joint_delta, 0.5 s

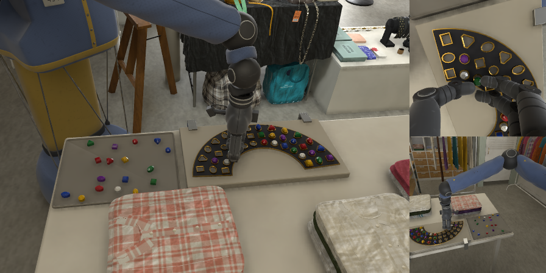R joints 111 3 -126 74 -61 29 35, 895 58 23, 0 0 -100, -60 80 0, 4, tips 0 -16 159, 15 15 160, -15 5 159. Torso joints 521. Base. Camera 1338 -530 725, -52 54 -66, 70 71 3

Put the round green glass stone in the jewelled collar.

R491501502498500492513496t500503498i500496498m500501500 B500500500
